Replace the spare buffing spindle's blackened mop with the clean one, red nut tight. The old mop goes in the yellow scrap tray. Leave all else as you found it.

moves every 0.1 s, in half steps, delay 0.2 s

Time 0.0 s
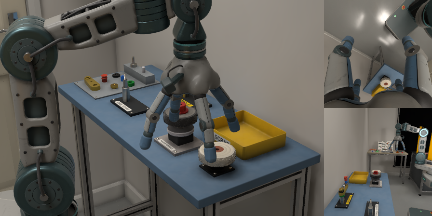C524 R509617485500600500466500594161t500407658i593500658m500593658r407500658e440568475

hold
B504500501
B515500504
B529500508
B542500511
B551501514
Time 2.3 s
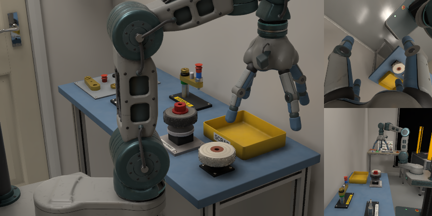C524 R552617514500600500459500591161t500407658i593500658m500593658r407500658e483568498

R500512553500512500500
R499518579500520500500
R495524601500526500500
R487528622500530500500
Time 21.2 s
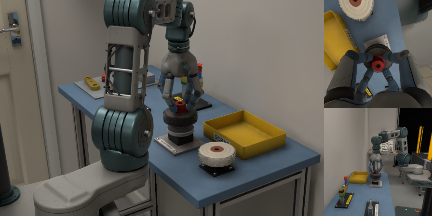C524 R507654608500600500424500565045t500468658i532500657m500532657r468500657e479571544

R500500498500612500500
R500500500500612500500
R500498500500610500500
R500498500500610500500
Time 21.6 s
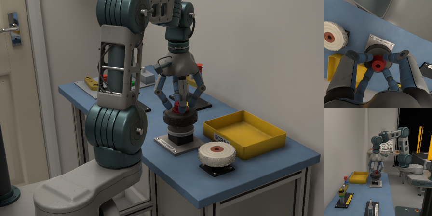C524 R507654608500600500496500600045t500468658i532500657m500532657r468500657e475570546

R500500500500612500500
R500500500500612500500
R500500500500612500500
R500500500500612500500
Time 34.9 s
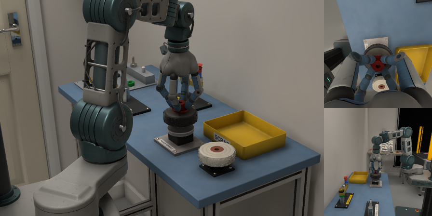C524 R507653608500600500597500476026t500478656i523500657m500523657r478500656e467570550

R500494500500394502500
R500494500500394500500
R500494500500392500500
R500494500500392500500
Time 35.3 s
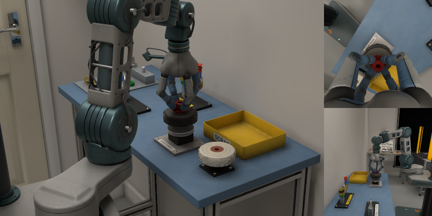C524 R507653608500600500586500551026t500477656i523500657m500523657r478500656e470570549

R500494500500394500500
R500494500500394500500
R500494500500394500500
R500494500500394500500
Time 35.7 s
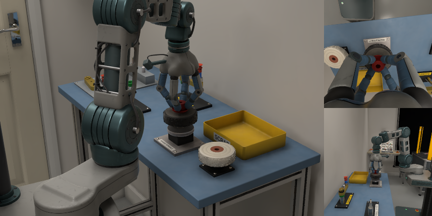C524 R507653608500600500524500597026t500477656i523500657m500523657r478500656e473570546

R498494500500394500500
R498494500500392500500
R498494500500392500500
R498492500500394500500
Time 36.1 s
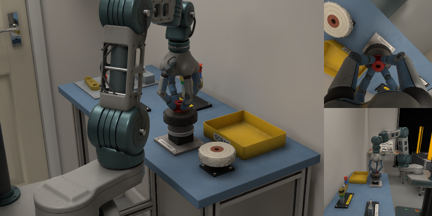C524 R507653608500600500448500585026t500477656i523500657m500523657r478500656e476570545

R500492500500394498500
R500492500500394498500
R500492500500394500500
R500492500500394500500
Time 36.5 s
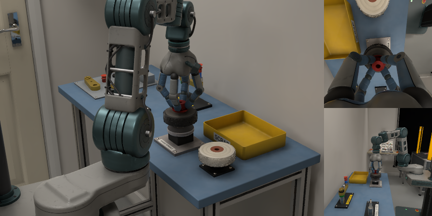C524 R507653608500600500403500523026t500477656i523500657m500523657r478500656e479571543

R500492498502392500500
R500492498502392500500
R500492500500400500500
R500492500500428498500
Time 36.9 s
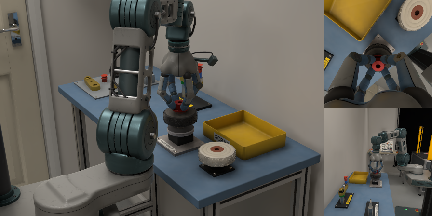C524 R507653608500600500415500447026t500478656i523500657m500523657r478500656e482571542

R498492498500458500500
R500500498500472500500
R502502500500476500500e511506494
R500500500500480500500i462499474r536499476e522512490
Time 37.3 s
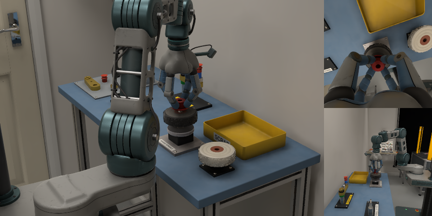C524 R507652608500600500451500413026t500478656i523500657m500523657r478500656e483572542

R500500498t500519490i467499479m501467480r531499481
Rt500515493i472499484m501473485r525499486
Rt500517492i470499482m501471483r527499484
Rt500515493i472499484m501473485r526499486
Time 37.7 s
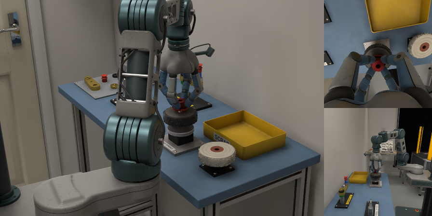C524 R507652608500600500459500409026t500477656i523500657m500523657r478500656e486573540

R500494500i472499484m501473485r526499486
R498482500i472499484m501473485r526499486
R493472507i472499484m501473485r526499486
R479468525500506500500i472499484m501473485r526499486
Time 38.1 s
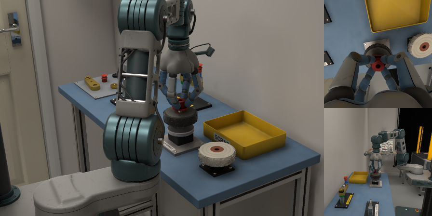C524 R507651608500600500459500409027t500477656i523500657m500523657r478500657e486573540

R463478546500514500500t500518491i468499481m501469481r529499482
R447494565500520500500t500521489i465499477m501466478r533499479
R437508576500524500500t500523488i462499474m501462475r536499476
R434512579500524500500i462499474m501463475r536499476
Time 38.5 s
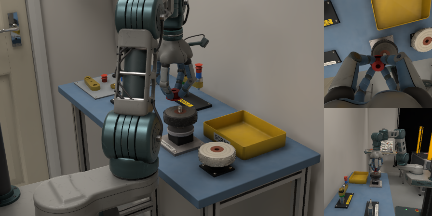C524 R501646615500600500453500412027t500477656i523500657m500523657r478500656e484573544

R436518578500524500500i462499474m501463475r536499476
R440534572500524500500i462499474m501463475r536499476
R450556560502524500500
R468578539502522500500i462499474m501463475r536499476
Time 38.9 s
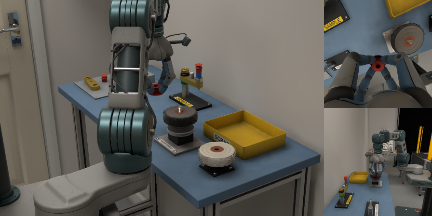C524 R487650632500600499438499422026t500477656i523500657m500523657r478500656e479578559

R484592519502518500500i462499474m501463475r536499476
R495596507502516498500i462499474m501463475r536499476
R498588500502512498500i462499474m501463475r536499476
R501566496502508500500i462499474m501463475r536499476
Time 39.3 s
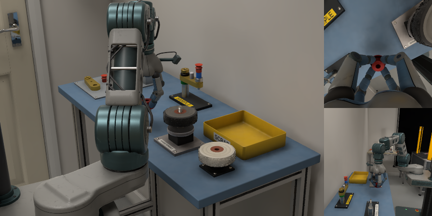C524 R481667639500600499427499432026t500477656i523500657m500523657r478500656e475583569

R503544496500506500500i462499474m501463475r536499476
R500528498500502500500i462499474m501463475r536499476
R500518500t500521488i463499475m501464476r534499477
Rt500516492i470498482m501471483r527498484
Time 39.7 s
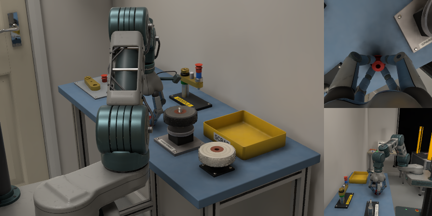C524 R481680639500600499422500437026t500477656i523500657m500523657r478500656e476587573

Rt500518491i468498480m501469481r529498482
Rt500520489i465498477m501466478r533498479
Rt500523487i462498473m501462474r536498476
R500502500500502500500t500514493i475499486m501476486r523499487
R500502500500504500500t500502499i496500498m500496498r504500498
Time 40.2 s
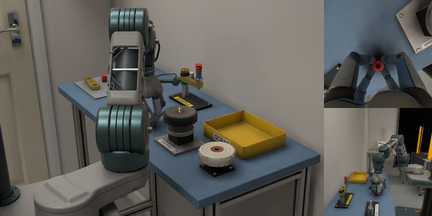C524 R481681639500600500423500437026t500477656i523500657m500523657r478500656e476587573

R500502500500504500500t500498500i502500500m500502500r498500500
R500500498t500496500i504500500m500504500r496500500
R500496498500502500500t500492500i508500500m500508500r491500500
R500484500t500477501i522500500m500522500r477500500
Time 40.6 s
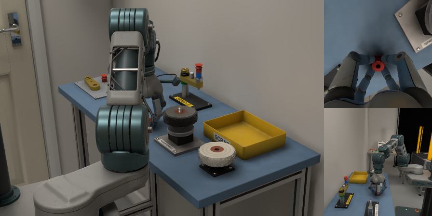C524 R481681639500600500421500438031t500475656i525500657m500525657r476500657e476587573

R500464500500504500500t500469501i530500500m500531500r469500500
R500436500500506500500t500466500i535500500m500535500r465500500
R500416500500508500500t500478500r476500500
R500404500500508500500
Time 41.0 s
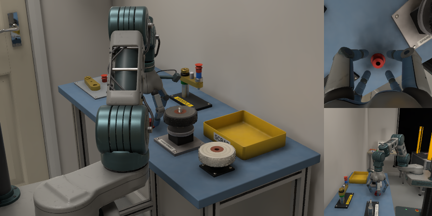C524 R481676639500600500420500440083t500448657i549500658m500550657r450500657e476586572

R505400495500512500500
R514404482498516500500m500502500
R529420465498520500500
R547448444500526500500
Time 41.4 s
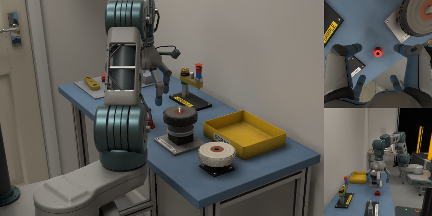C524 R482655638500600501415500447117t500432657i568500657m500568657r432500657e475581567

R562474428500530500500
R566488421498530502500
R564496420498530502500
R566502421498532500500
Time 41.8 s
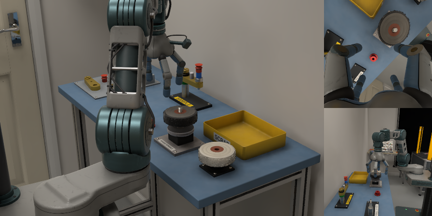C524 R492646626500600501407500464118t500432657i568500657m500568657r432500657e478576556

R558514430498528500500
R540540453500518500500
R521560473500510500500e517504485
R508558489
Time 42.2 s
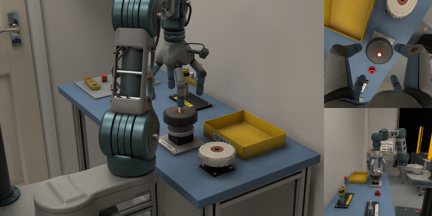C524 R505648610500600500401500485118t500431657i568500657m500568657r432500657e483572543

R503548496
R498538500
R500524500
R500510500
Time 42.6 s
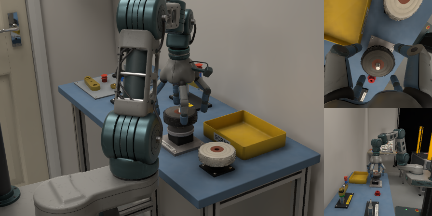C524 R507660608500600500401500488118t500431657i568500657m500568657r432500657e485573542

hold
hold
R500500500
Rt500510500i490500500m500490500r510500500
Rt500512500i487500500m500488500r513500500
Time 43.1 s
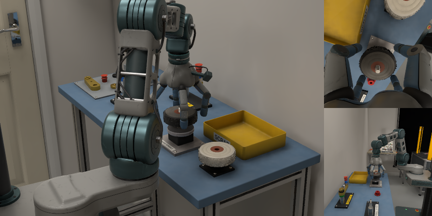C524 R506662608500600500401500487118t500431657i568500657m500568657r432500657e486573543

Rt500512500i488500500m500488500r512500500
Rt500502500i497500500m500497500r503500500
Rt500511499i483500498m500483498r517500498
Rt500522496i466500493m500466493r534500493
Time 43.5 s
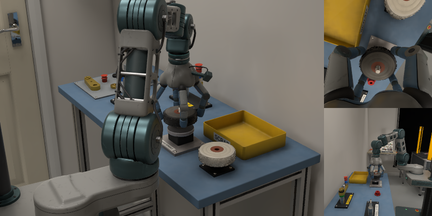C524 R506662608500600500401500487096t500443657i557500657m500557657r443500657e486573543

Rt500530492i455500486m500456486r545500486
hold
R500496500t500528493
R500484500
R500470500
R500456500
R500448500
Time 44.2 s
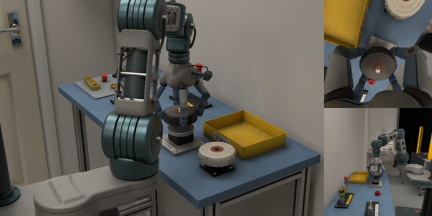C524 R507661608500600500401500487093t500444657i556500657m500556657r444500657e486573542

R500446500
R510452500498502500500
R536464501498506500500
R563482502500514500500
